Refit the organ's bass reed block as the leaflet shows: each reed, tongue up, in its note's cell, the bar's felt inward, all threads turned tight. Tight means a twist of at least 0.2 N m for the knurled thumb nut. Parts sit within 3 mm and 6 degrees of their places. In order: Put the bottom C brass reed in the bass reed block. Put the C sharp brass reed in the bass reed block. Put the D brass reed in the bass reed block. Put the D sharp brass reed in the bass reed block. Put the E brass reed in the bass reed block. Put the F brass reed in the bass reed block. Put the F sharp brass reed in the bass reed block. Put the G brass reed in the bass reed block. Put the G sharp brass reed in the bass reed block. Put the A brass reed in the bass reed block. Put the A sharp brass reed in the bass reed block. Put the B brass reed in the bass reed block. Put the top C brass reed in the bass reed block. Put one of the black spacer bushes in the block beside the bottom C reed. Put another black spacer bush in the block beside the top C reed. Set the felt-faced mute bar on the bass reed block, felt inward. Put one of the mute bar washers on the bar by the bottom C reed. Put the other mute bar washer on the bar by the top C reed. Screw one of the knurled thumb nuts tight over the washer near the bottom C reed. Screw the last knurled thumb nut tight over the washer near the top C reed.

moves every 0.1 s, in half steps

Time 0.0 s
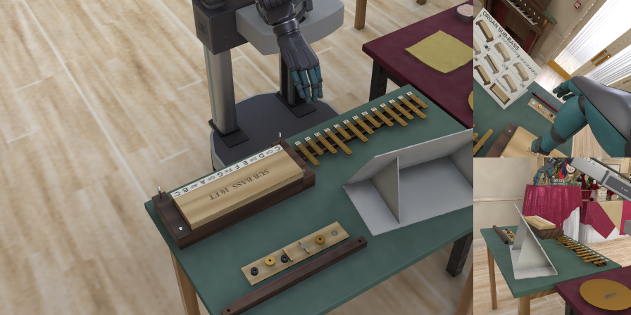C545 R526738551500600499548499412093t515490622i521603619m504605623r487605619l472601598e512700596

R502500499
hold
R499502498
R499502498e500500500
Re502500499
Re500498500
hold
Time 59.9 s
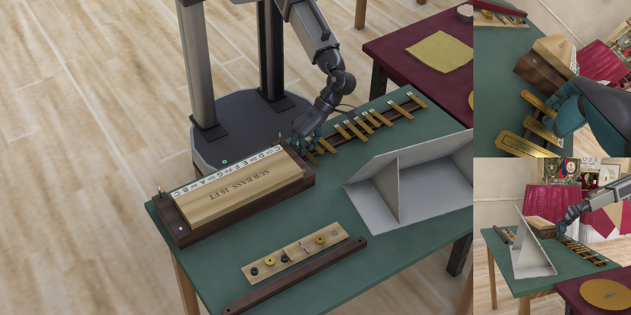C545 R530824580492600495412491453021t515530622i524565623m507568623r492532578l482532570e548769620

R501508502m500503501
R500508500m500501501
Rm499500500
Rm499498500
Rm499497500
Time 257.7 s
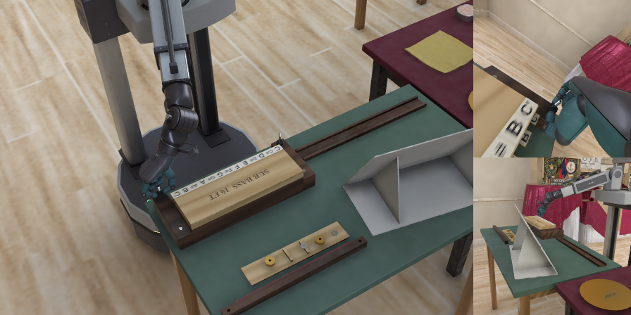C545 R425817533505599487413498451001t518532604i518563605m507534576r492529569l483531562e442760580

R502512499
R500510500
R500508500
R500506500
R501504497
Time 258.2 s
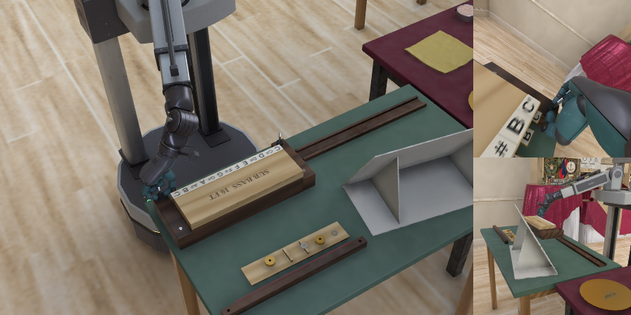C545 R425819533505599487413498451001t518532604i518563605m507534576r492529569l483531562e442762580

hold
hold
R500500500
Ri500498499
Rt499500500i500499500r500501500l500501500
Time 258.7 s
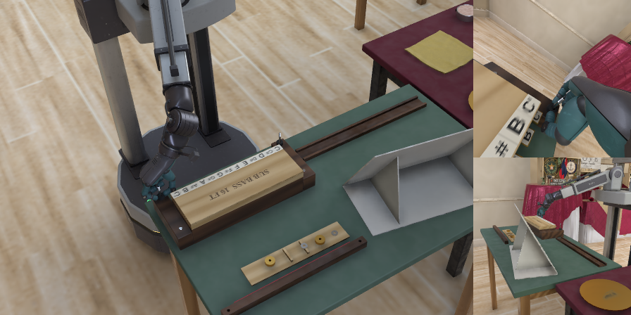C545 R425819533505599487413498451001t518532604i518564605m507534576r492529569l483531562e442762579

Rt500499500i500501500r500500499l501500500
Rr500499500l500499500
Rt500498500i500501500r500499500l500499500
Rt500498500i500501500
Rt500495501i499505500m500500501l500501501
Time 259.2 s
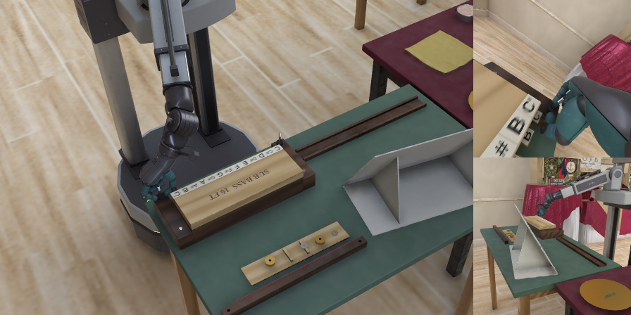C545 R425819533505599487413498451005t518530604i518565605m507534576r492529569l482530561e442762580

Rt500495501i499507500m500501503r500501503l501500503
Rt499496500i499505500r499500504l501500505
Ri500501500m500501503r499500505l501500505
R501496497m500501503r499501503l500500504
R501488497m500501503r500501503
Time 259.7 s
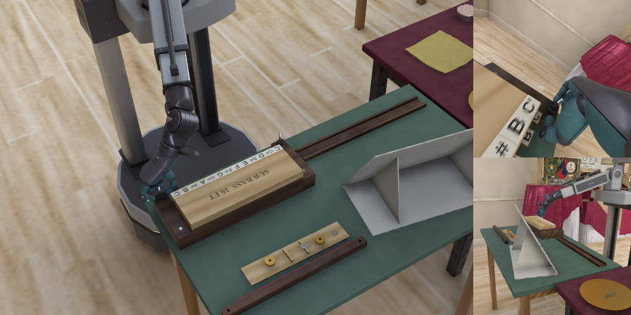C545 R425818533505599487413498451012t517525604i517570605m507535581r491530575l482530567e442761579

R500472500m500501503r500501502l500501502
R500456500m499501503r500501502
R499444498m499501503l500501502
R499434498r500501501l500501502
R499438498m500501502
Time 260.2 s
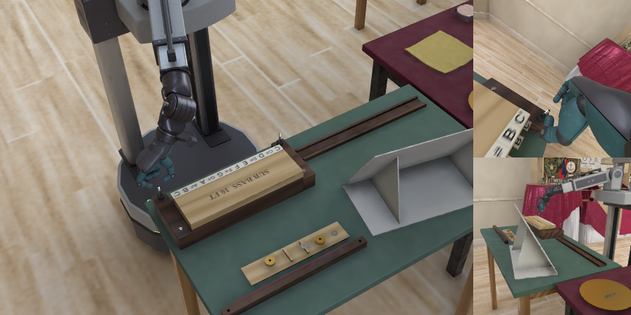C545 R425804533505599487413498451013t517525604i517570605m506536585r492531578l482531569e442751580

R501454497m500500502
R501474497l500501501
hold
hold
hold
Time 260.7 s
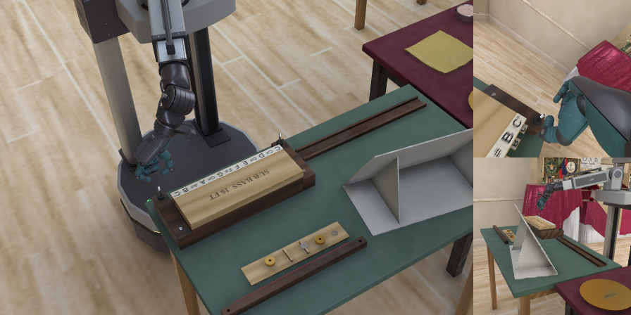C545 R425799533505599487413498451013t517525604i517570605m506536586r492532578l482532570e442745580

R498500501500504500500
R497498503502510499500
R494496507502516499500
R492494512503520501500
R490492514503526501500
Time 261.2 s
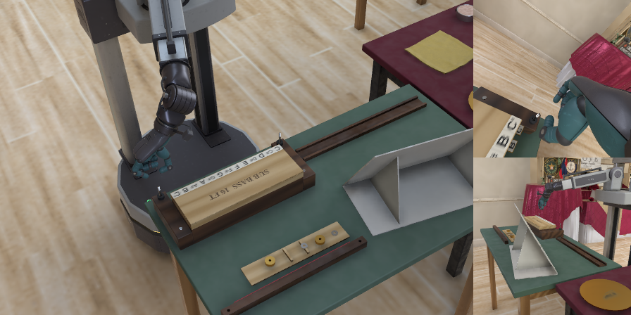C545 R424798536503599488407499463013t517525604i517570605m506536586r492532578l482532570e442744580

R489492515503530501500
R487492518503532501500
R487492518504532500500
R487492516504532500500
R487492516504532500500
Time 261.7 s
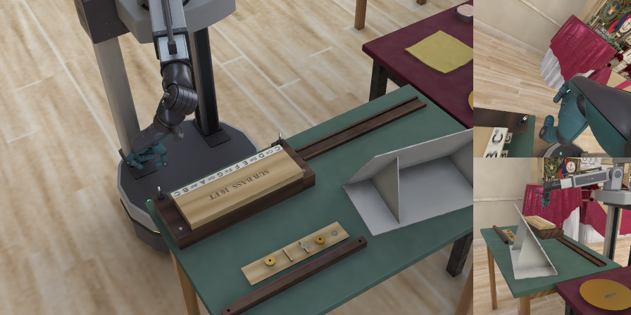C545 R420795541500599489400499493013t517525604i517570605m506536586r492532578l482532570e444742576

R490494512504526500500
R493494509503520501500
R496496506503514501500
R497498503502508499500
R498500501
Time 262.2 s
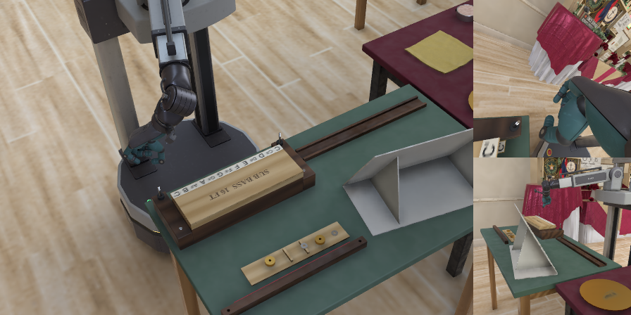C545 R418794543499600491400499507013t517525604i517570605m506536586r492532578l482532570e443741573

hold
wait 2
Rt501498504i500504505m500502504
Rt501489512i500514513m499512519
Rt500477516i502525514m498539534
Rt497471513i505524509m500560531
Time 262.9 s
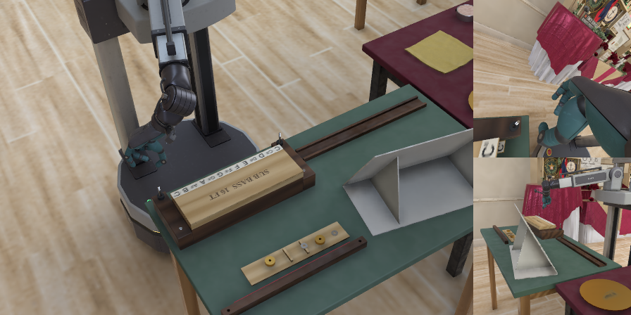C545 R418794543499600491400499507050t518509618i518590620m505559614r492532578l482532570e443741573

Rt498476506i505516502
Ri504509499m502533503
Rt500494500i502505499m501515499
hold
Rt499499500
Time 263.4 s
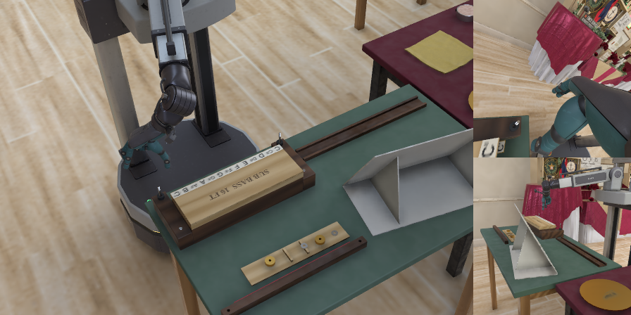C545 R418794543499600491400499507093t516490622i523603619m506605623r492532578l482532570e443741573

B504502500
B511507500
B519511500
B527515500
B534519500
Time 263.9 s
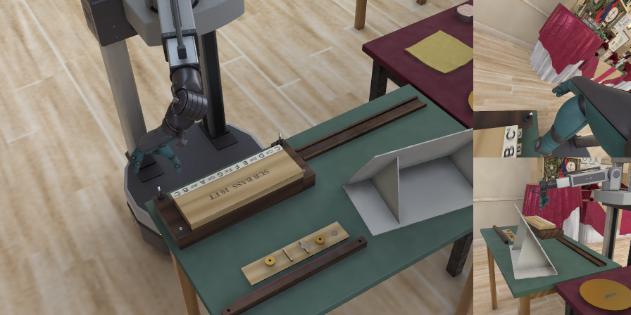C545 R427794537499600491400499507093t515490622i523603619m506605623r492532578l482532570e451741568

B540523500
B546526500
B551529500
B555531501
B557533501
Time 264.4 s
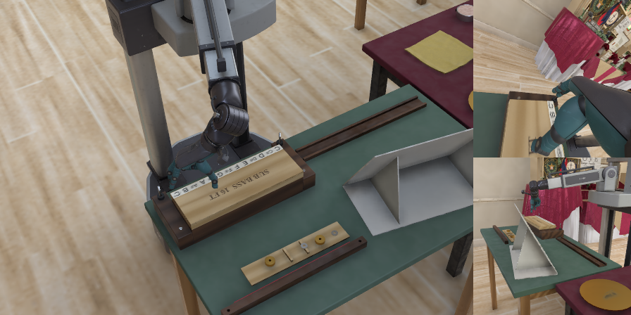C545 R451794522499600491400499507093t515490622i523603619m506605623r492532578l482532570e476741553

B560534500
B561534500
B560534500
B558534500
B557532500
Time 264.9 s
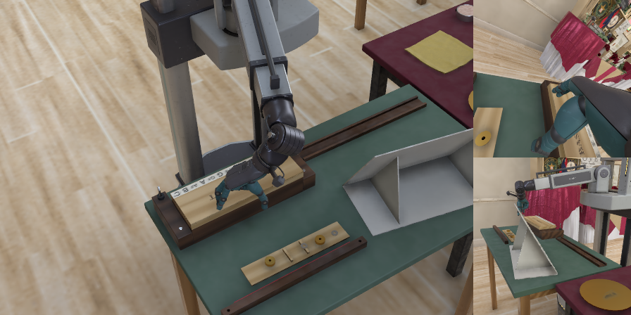C545 R486794501499600491400499507093t515490622i523603619m506605623r492532578l482532570e508741533

B553530500
B548528500
B542524500
B536520500
B529516500
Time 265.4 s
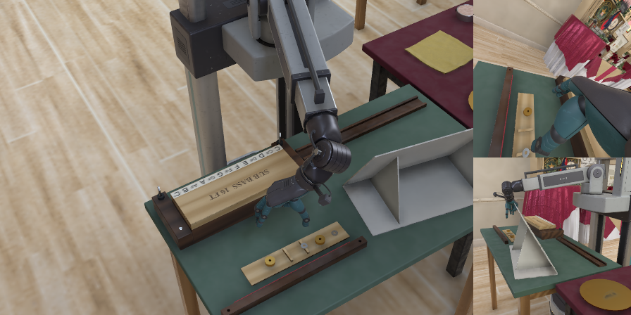C545 R509794486498600491400499507093t515490622i523603619m506605623r492532578l482532570e532741518

B522513500
B514508501
B507503501
hold
hold
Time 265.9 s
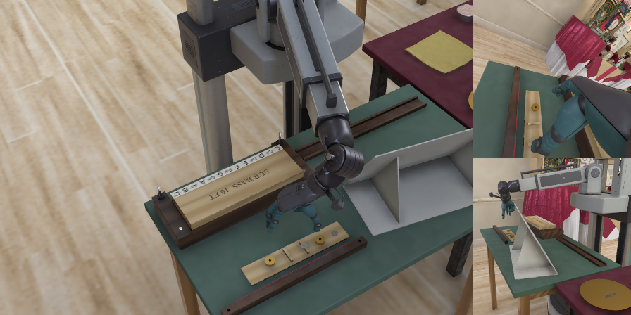C545 R514794483499600491400499507093t515490622i523603619m506605623r492532578l482532570e539741513

hold
hold
R499506498500506500500t500502500i500499500m500498500
R495512498502512499500t500506500i500496501m500495500
R494514496502520499500
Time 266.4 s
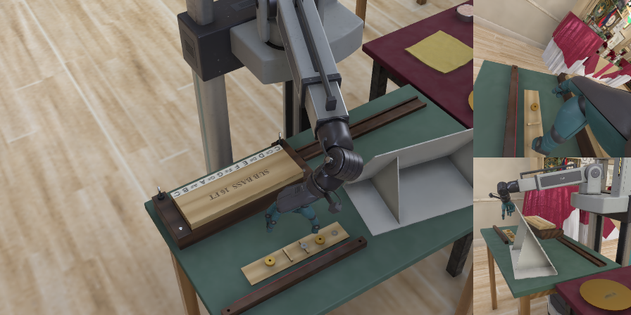C545 R513796483499600492401500513093t515494622i523601620m506602623r492532578l482532570e538742512

R494516496502528499500m500496500
R494518496504532500500
R494518496504536500500t500501500i500498501m501500500
R492516495504538499500t499500500m500499500
R492518495503536497500t500499500i500499500
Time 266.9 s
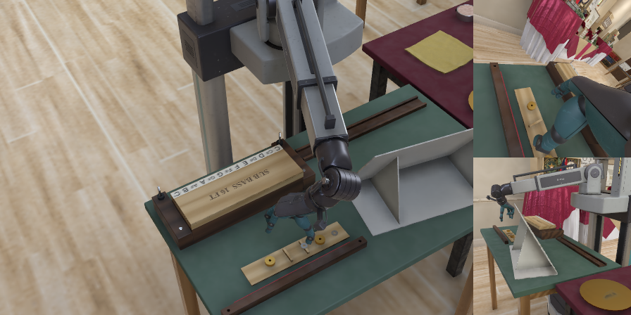C545 R511800483497600495410500545087t515496622i523598621m507600623r492532578l482532570e537746501

R494518496504536499500t500499500
R494518496504536499500
R493518494503538497500
R495518493503538497500
R500518494504536499500
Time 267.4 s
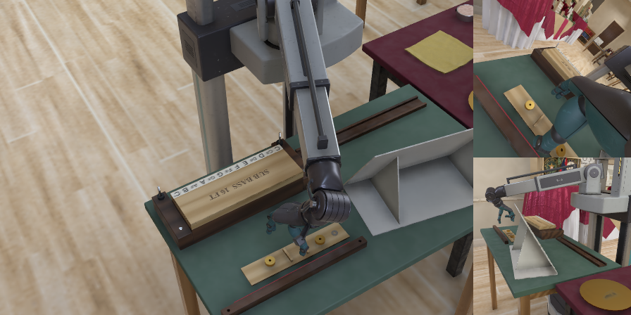C545 R510805482498600498429500570088t515496622i523598620m506599623r492532578l482532570e531750490

R502520493501536497500
R502518493501532497500
R502514493503526497500
R503516490501518497500
R505518490500510500500
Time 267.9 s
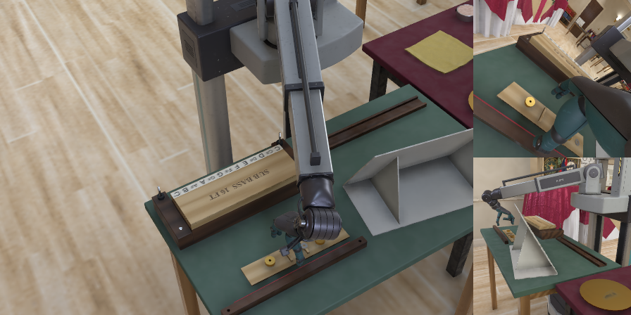C545 R510810480500600500451500587088t515496622i523598620m506599623r492532578l482532570e526754482

R505518492500504500500
R503516492
R502510495
hold
hold
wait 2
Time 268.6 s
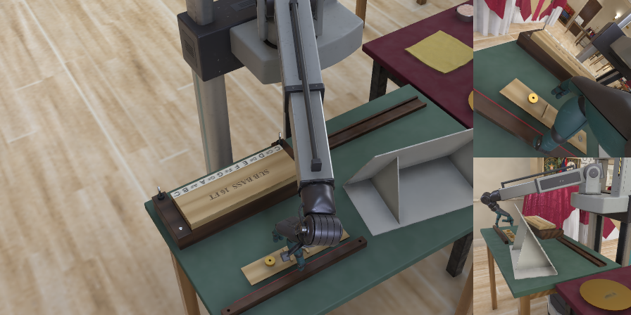C545 R511813478500600500452500588088t515496622i523598620m506599623r492532578l482532570e527757480

hold
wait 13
R502512493
R504522488
R505528485
R507530485
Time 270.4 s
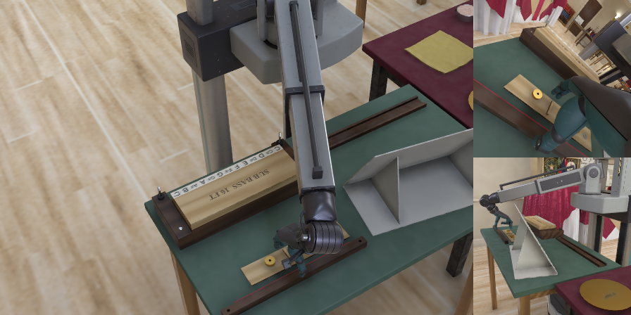C545 R512818476500600500452500588088t515496622i523598620m506599623r492532578l482532570e527761478

R507528485
R506524487
R505520492
R505516492
R503512492
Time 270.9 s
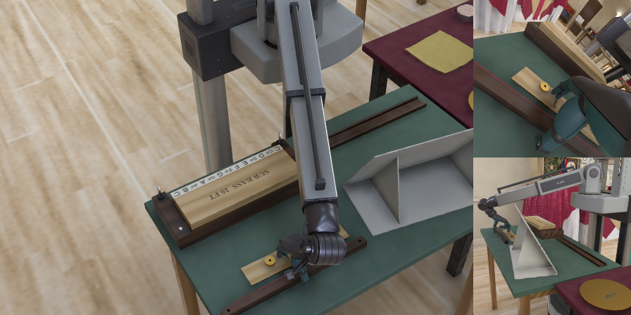C545 R513823473500600500452500588088t515496622i523598620m506599623r492532578l482532570e529767475

R504510494
R503506497
hold
hold
Ri500493502
Rt500504500i500483503m500496500
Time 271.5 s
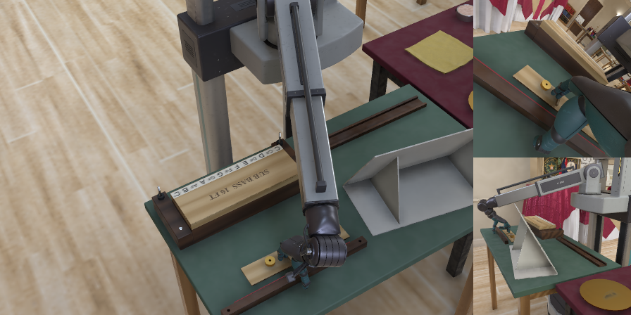C545 R514825473500600500452500588086t515496622i523594622m506599623r492532578l482532570e529768474

Rt500507500i500481502m500493500
Rt500510500i500484501m500490500
Rt500511500i500490500m500489500
Rt500511500i500497500m500489500
Rt500509500i500496500m500489500
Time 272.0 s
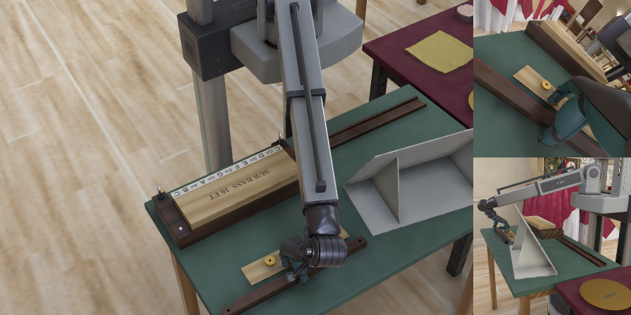C545 R513825473500600500452500588054t515511622i523575623m506584623r492532578l482532570e529768474

Rt500508500m500489500
Rt500508500m500489500
Rt500505500m500495500
Rt500498500i500497500m500500499
Rt500502499i500495499m500499499r500499498l501500499
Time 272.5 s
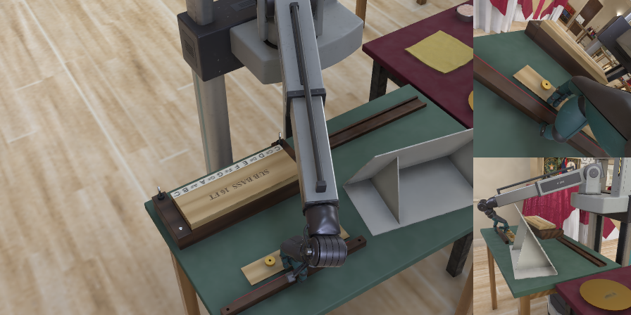C545 R514825473500600500452500588041t515516622i523571623m506574623r492532578l482532570e529768474

Rt501511498i500493499m500493499r500499496l501499496
Rt501518496i499492498m500490498l502499496
Ri499491498r500499496l502499496
Rt501512497i499490499m500493498r500499496l502500496
Rt499494502i501509501m500506502r500501503l499501504
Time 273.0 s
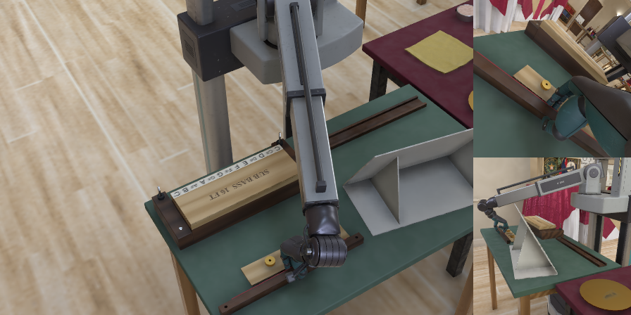C545 R513825473500600500452500588021t516528620i523563623m506564621r492530573l483531564e529768474

Rt499493503i501511501m500508503r499501503l499502506
Ri501513500m500509502
Rt500498501i500503500m500503501r500500502
Rt500501500i500498500r500500501
Rt501503499i499498500m499499500l500500501
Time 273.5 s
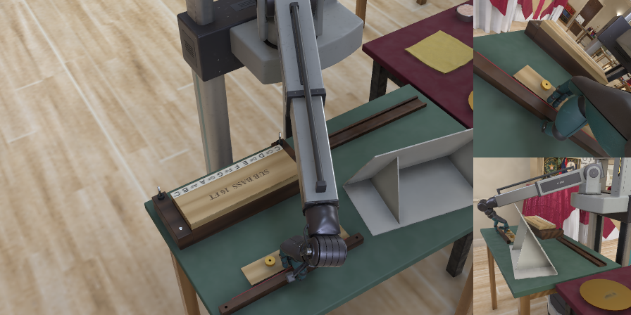C545 R514825473500600500452500588035t515523623i524573623m506573623r491531578l482533570e529768474

Rt501509500i498497500m498497501
Rt501511500i499497500m498497501
Rt501511500m498497501
Rt501514497i500497500m499496500
Rt501515496i500497500m499495500
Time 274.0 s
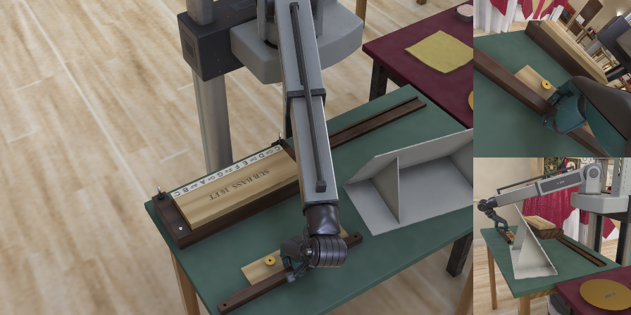C545 R514825473500600500452500588021t516534622i522570623m504570625r491531578l482532570e529768474

Rt501515496
Rt501515495
Rt500515495m500493499
Rt500515495i499497500
Rt500515495m500493498
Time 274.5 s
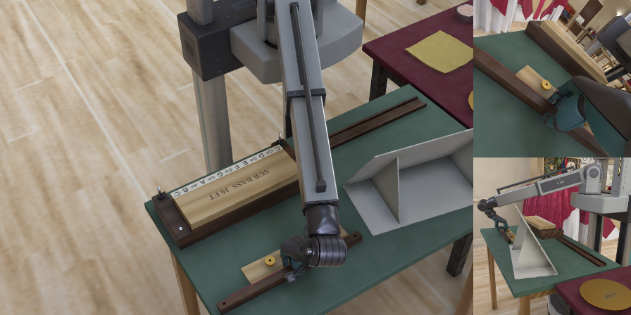C545 R513824473500600500452500588020t515537622i522572624m503572626r491531578l482532570e529768474

Rt499515495
hold
hold
R499498503
R498490505
